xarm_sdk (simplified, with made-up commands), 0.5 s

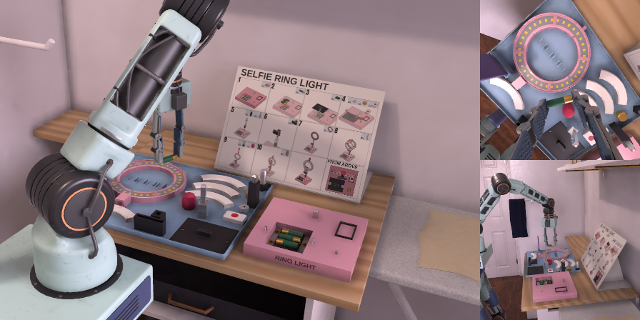R 518 113 135, 0 1 -100, 94 -35 0, 49. Base. Camera -559 -526 754, 82 34 -45, 41 -91 5
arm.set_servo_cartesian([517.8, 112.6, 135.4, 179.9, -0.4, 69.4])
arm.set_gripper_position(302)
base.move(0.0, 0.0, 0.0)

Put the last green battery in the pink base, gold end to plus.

arm.set_servo_cartesian([485.8, -10.7, 136.4, 180.1, -0.4, 46.2])
arm.set_gripper_position(246)
